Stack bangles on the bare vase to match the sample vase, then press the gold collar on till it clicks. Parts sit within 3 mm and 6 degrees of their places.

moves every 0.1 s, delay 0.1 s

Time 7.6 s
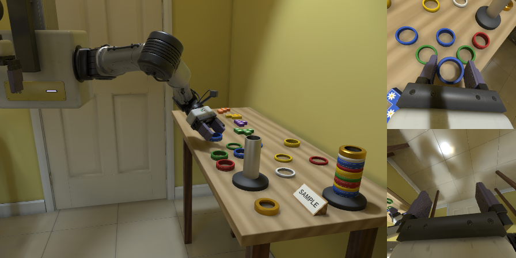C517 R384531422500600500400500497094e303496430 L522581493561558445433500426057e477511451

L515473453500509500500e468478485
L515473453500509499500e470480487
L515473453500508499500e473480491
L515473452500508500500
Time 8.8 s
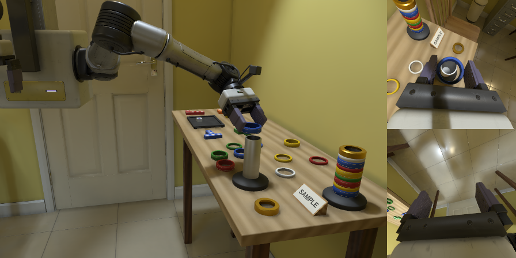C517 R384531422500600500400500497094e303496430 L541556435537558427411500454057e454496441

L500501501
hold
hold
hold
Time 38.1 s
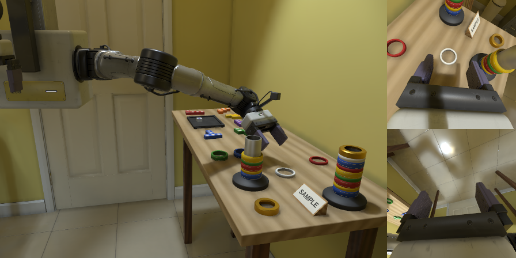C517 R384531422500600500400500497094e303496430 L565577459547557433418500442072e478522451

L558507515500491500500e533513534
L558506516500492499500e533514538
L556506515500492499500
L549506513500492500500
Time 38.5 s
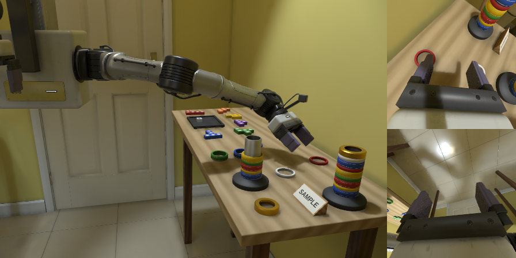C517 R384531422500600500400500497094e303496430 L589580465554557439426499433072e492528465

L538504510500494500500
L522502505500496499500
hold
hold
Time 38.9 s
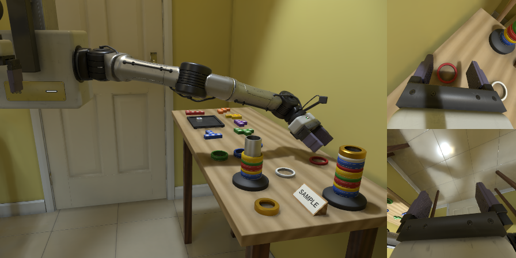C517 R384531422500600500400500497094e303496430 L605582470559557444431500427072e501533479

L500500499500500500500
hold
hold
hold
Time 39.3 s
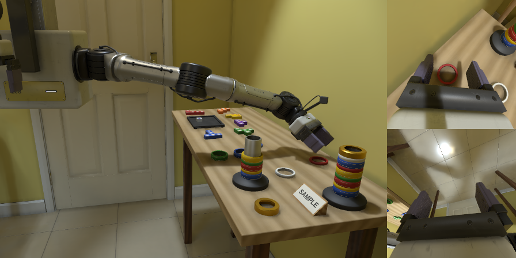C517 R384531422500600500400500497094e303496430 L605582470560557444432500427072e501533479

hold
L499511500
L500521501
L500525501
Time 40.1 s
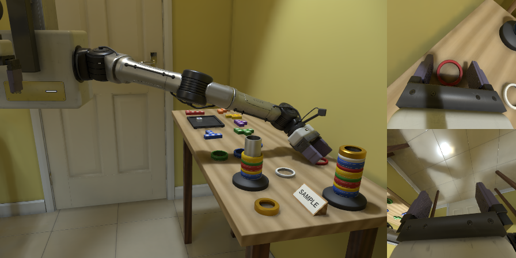C517 R384531422500600500400500497094e303496430 L605592470560557444432500427072e502539482

hold
hold
L495487497500501500500
L488473493500502500494
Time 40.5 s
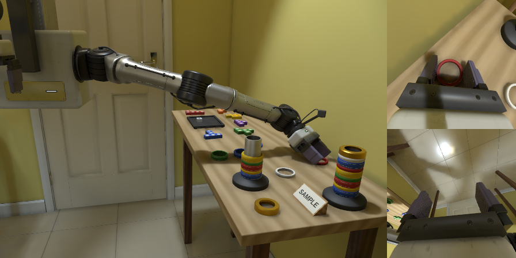C517 R384531422500600500400500497094e303496430 L605593470560557444432500427056e502539482

L476467485500504500500
L465469478500506500500
L458470474500507500500
L457471474500507500500
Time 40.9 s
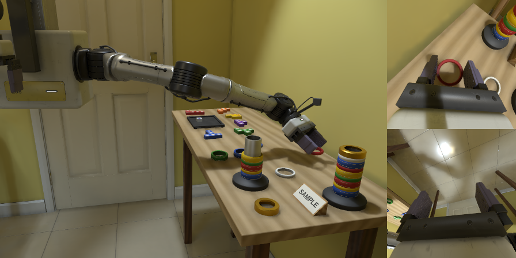C517 R384531422500600500400500497094e303496430 L596581465557557441428500431056e495530470

L458471475500507500500
L458471475500507500500e467474469
L457471475500507500500e467475472
L457471474500507501500e466475475
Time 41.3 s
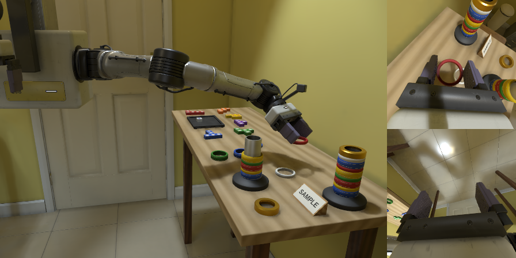C517 R384531422500600500400500497094e303496430 L579569455551557436422500438056e482520455

L457472474500507501500
L456474474500508500500
L453483472500508500500
L452491472500508500500
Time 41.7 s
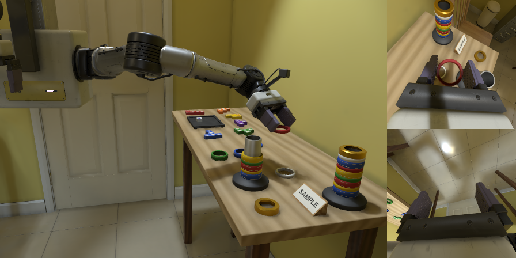C517 R384531422500600500400500497094e303496430 L561557444545557431416500446056e468511444

L458500475500507501500
L467505481500506501500e474498489
L481506489e487499495
hold
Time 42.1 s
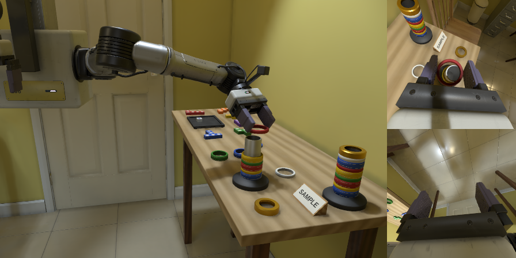C517 R384531422500600500400500497094e303496430 L544556434538557427411500454056e454508438

hold
hold
L500505499
L501511499
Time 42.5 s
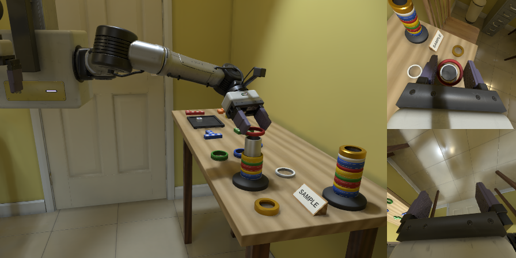C517 R384531422500600500400500497094e303496430 L542556433537557427411499455056e452508437

L501514500
L500514500
L500518500
L500523500
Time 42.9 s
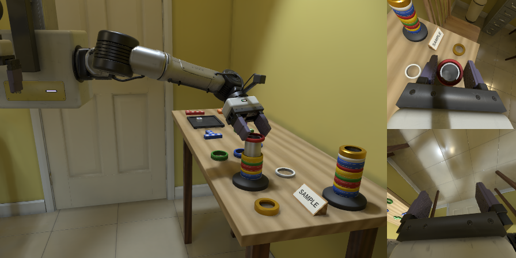C517 R384531422500600500400500497094e303496430 L543561433537557427411499455056e453511437

L500523500
L500519500500500499516
L500511500
hold
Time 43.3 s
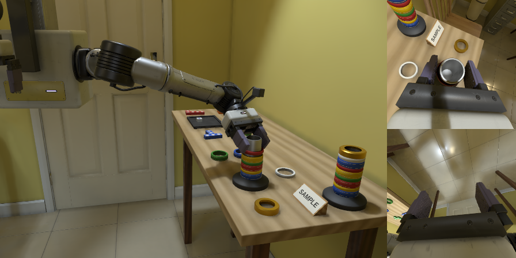C517 R384531422500600500400500497094e303496430 L543570433537557427411500455056e454517437

hold
hold
hold
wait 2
L494498514e501494501
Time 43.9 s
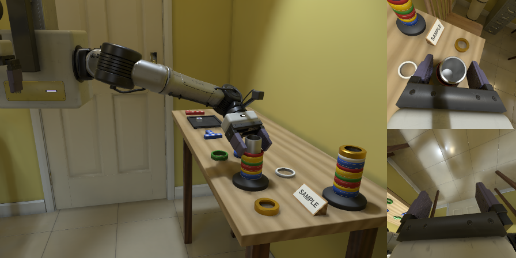C517 R384531422500600500400500497094e303496430 L543571433537557427411500455072e454518437

L489498530500498500500e501493501
L491502545500494501500e505497502
L496508552500490501500e512502505
L503513556500486500500e517506507
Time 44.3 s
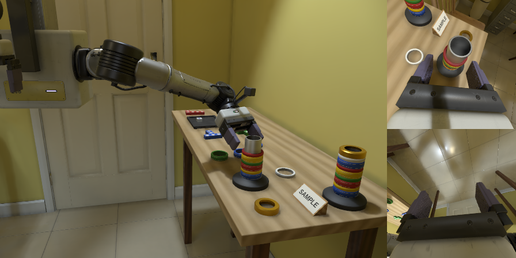C517 R384531422500600500400500497094e303496430 L539571446541557429414500450072e455516437

L508515556500483500500e519509508
L510516555501482500500e521511510
L510517554501483500500e523511512
L509515547500485500500e522509512
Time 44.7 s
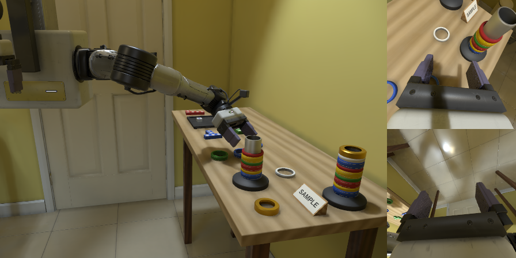C517 R384531422500600500400500497094e303496430 L542578469557557441428500431072e463519441

L507511537500488500500e518508511
L504506520500493500500e510502506
L501503507e503503502
hold
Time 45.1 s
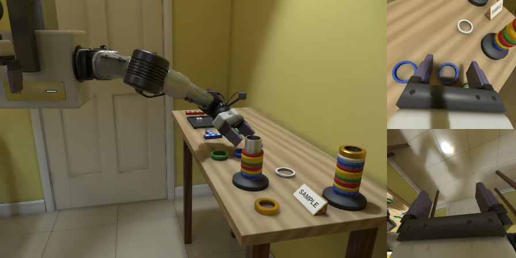C517 R384531422500600500400500497094e303496430 L544582482565557449438500421072e470522445

hold
L500510500
L500521500
L500525500
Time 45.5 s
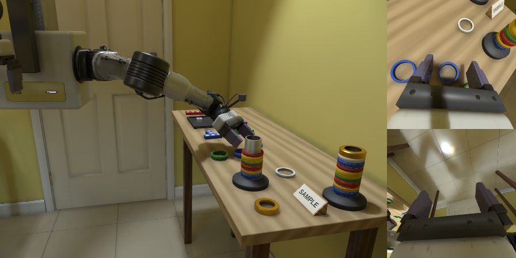C517 R384531422500600500400500497094e303496430 L544584482564557449438500421072e470524445

L500521500500500500479e505510504
L500514500
L500507500
L500504500
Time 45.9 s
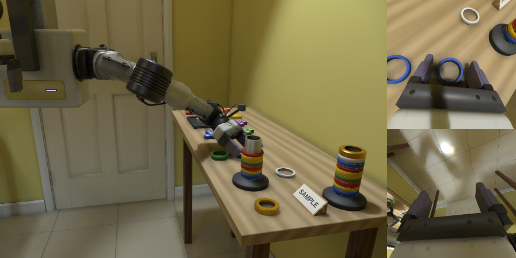C517 R384531422500600500400500497094e303496430 L544592482565557449438500421072e472528446

hold
hold
hold
hold
L500500500500500500494
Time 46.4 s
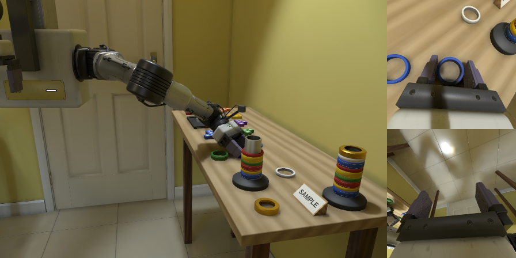C517 R384531422500600500400500497094e303496430 L544593482565557449438500421056e472529446

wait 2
L500487497500501500500
L499473492500502500500
L499464482500505500500
L499463472500507500500e483476490
L499462466500508500500e482473491
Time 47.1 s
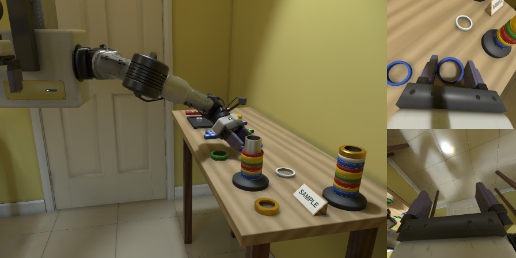C517 R384531422500600500400500497094e303496430 L544584479563557447436500424056e469524444

L499461465500509500500
L499461465500509500500
L498463465500509500500
L498465462500510500500
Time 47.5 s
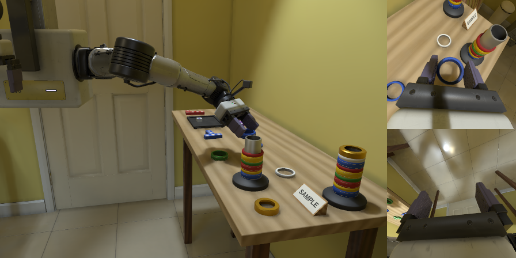C517 R384531422500600500400500497094e303496430 L544568464556558440427500432056e461514440

L498470459499511500500e485482497
L498482454499512500500e487488497
L497493453500512500500e489498496
L497500458500511500500e492503496
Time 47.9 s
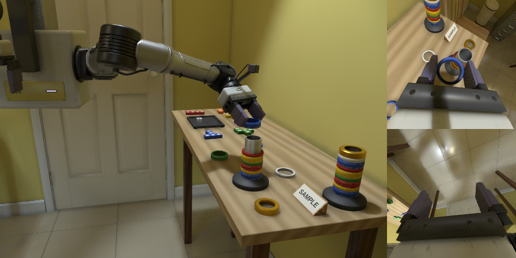C517 R384531422500600500400500497094e303496430 L543556447546557432417500444056e454507438

L498503467500509500500e497504498
L499502482
hold
hold
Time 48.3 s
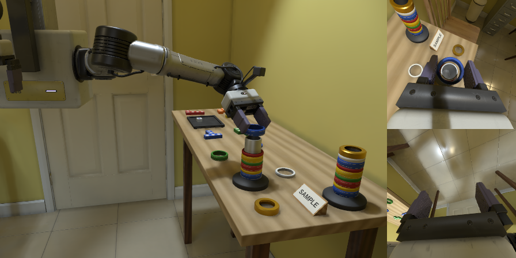C517 R384531422500600500400500497094e303496430 L542556433537558427411500455056e452508437

hold
L500505500
L500510500
L500512500
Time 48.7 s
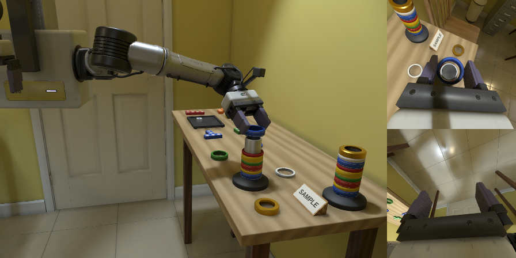C517 R384531422500600500400500497094e303496430 L542557433537558427411500455056e452509437

L500512500
L500515500
L500519500
L500519501
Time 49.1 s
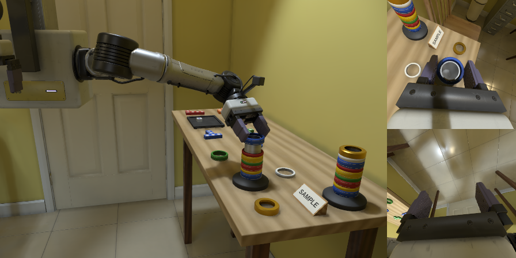C517 R384531422500600500400500497094e303496430 L542563433537558427411500455056e453512437

L500515501500500500517
L500509500
hold
hold
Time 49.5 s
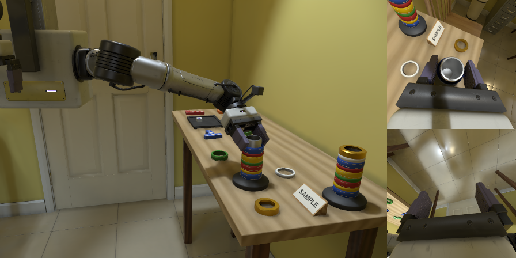C517 R384531422500600500400500497094e303496430 L542568433537558427411500455060e454516437

hold
hold
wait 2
L494498513e501495501
L489497526e503494502
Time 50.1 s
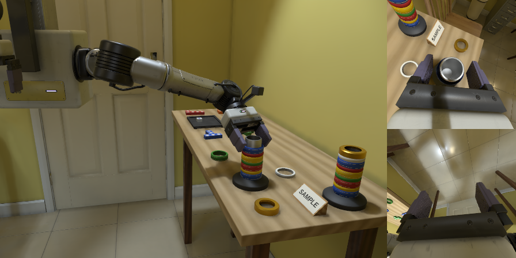C517 R384531422500600500400500497094e303496430 L541568435537558427411500455073e454516437

L495497538e513497506
L507497541e523501510
L525498537e534503516
L539500528
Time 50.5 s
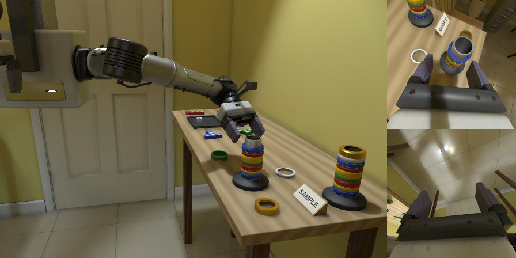C517 R384531422500600500400500497094e303496430 L542567449537558427411500455073e458515439

L547507516500498500500
L547514506500495500500
L542523492500492500500
L535528482500490499500
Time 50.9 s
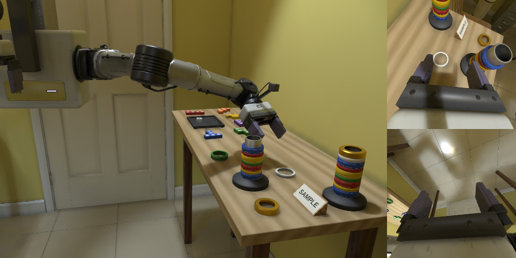C517 R384531422500600500400500497094e303496430 L561571455540558429413500451073e473519447

L526528478500490499500
L518522482500492500500
L509513489500495500500
L503505496
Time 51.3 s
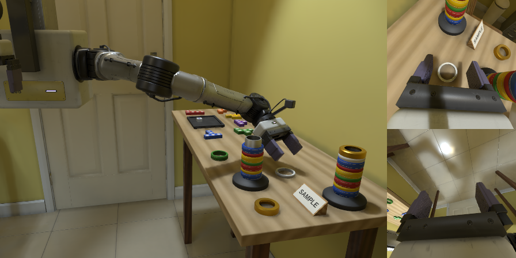C517 R384531422500600500400500497094e303496430 L571581447548558434419500441073e477526450

hold
hold
L500511499
L500522500
L500526500e504513504
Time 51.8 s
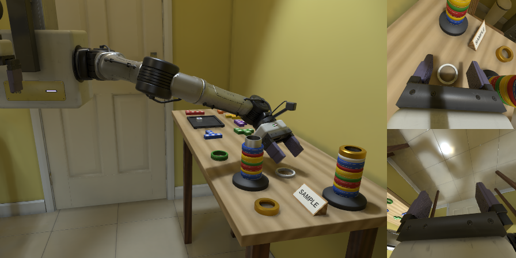C517 R384531422500600500400500497094e303496430 L571583447549558434420500440073e477528450

L500522500500500500478e504510504
L501515500
L500508500
L500503500
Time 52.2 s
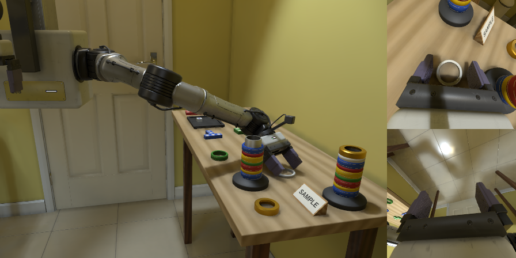C517 R384531422500600500400500497094e303496430 L571592447549557434420500440073e478533451

hold
hold
hold
L499486500
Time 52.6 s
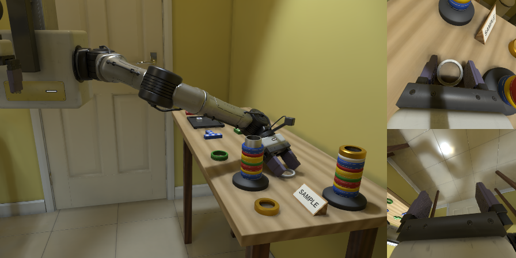C517 R384531422500600500400500497094e303496430 L571593447549558434420500440056e478533451

L497470499500500500494
L493458496500501500500
L488454493500502500500
L482452491499503500500e484467489
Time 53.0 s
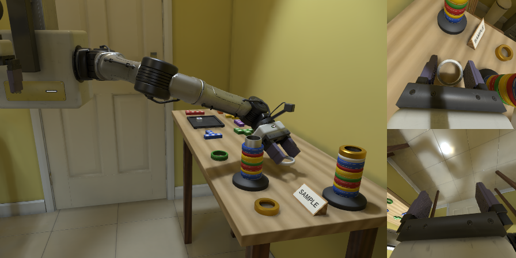C517 R384531422500600500400500497094e303496430 L569580446548558434419500441056e476527449

L478452489500504500500
L476452488500505500500
L473455487500505500500
L466467484500506500500
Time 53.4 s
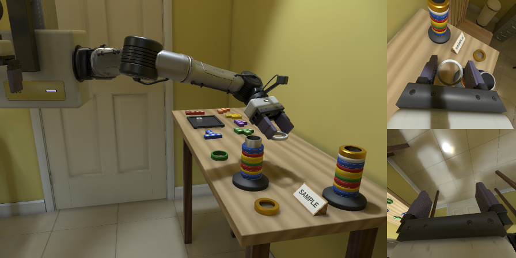C517 R384531422500600500400500497094e303496430 L560560441545557431416500446056e467514444

L460482481500507500500
L462500482500507500500e473493489
L470510486500506500500
L484510492
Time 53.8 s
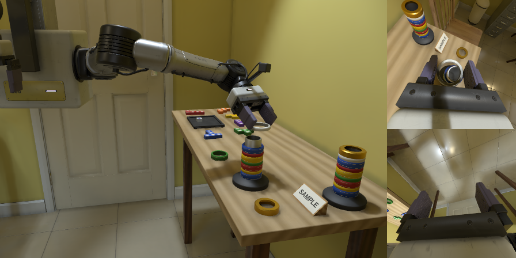C517 R384531422500600500400500497094e303496430 L545555435539557428412500453056e455507438

L495505497
hold
hold
L500506499
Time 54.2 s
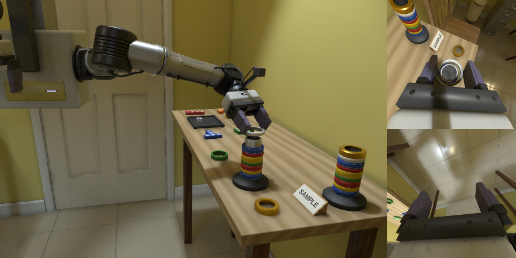C517 R384531422500600500400500497094e303496430 L543556433537557427411500455056e452508437

L500511498
L500513499
L500512500
L501513500
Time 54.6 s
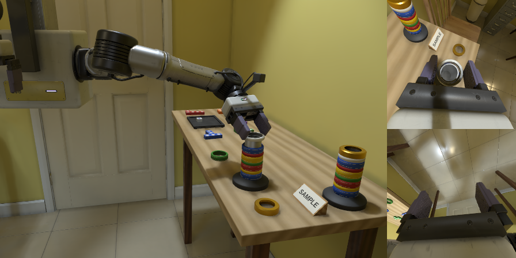C517 R384531422500600500400500497094e303496430 L542561433537557427411500455056e453510437

L501513500500500500516
L500509500
hold
hold
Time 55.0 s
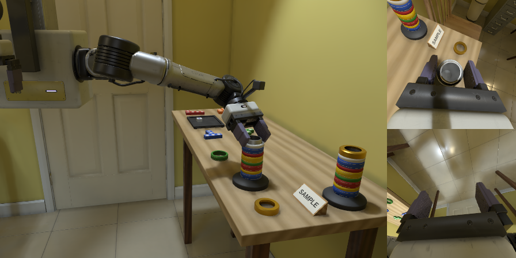C517 R384531422500600500400500497094e303496430 L543565433537557427411500455056e453514437

hold
hold
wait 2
L498484501500499500500
L497471499500496500500
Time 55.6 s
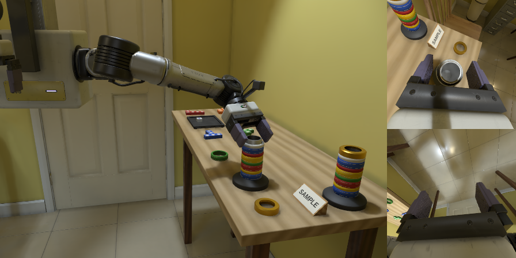C517 R384531422500600500400500497094e303496430 L543565433537557427411500455072e453514437

L500472484500489500500
L504483466500483500500e472489493
L506493454500481500500
L507502452500480500500
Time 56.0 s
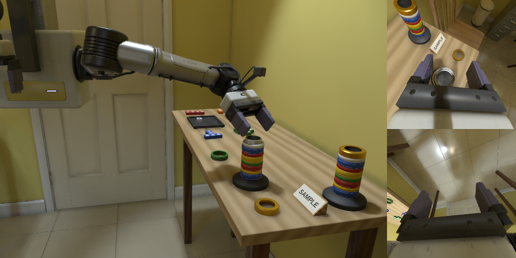C517 R384531422500600500400500497094e303496430 L543555426547557433418500443072e445508435

L507518455500481500500
L506532460500483500500e490521495
L505545469499486500500e498530496
L503551477499490500500e502535497
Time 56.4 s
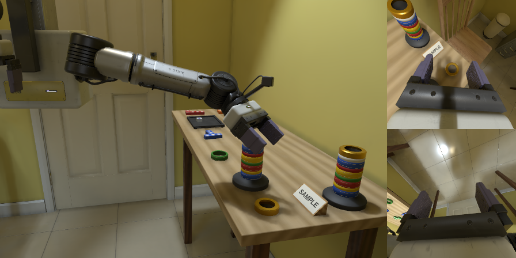C517 R384531422500600500400500497094e303496430 L546561408562558447436500424072e438513432

L502549485500493500500e504534499
Re500503500 L501540490500495500500e504527500
L501524495e501516501
hold
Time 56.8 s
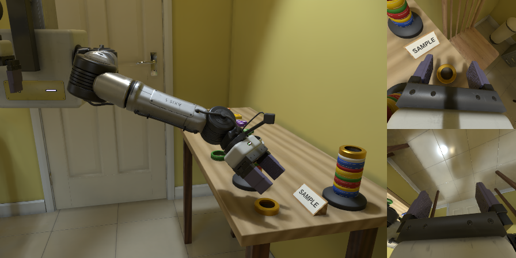C517 R384531422500600500400500497094e303496430 L547580401568558455445500417072e439526432

L501502499
L500502500
L500502501
L500511502
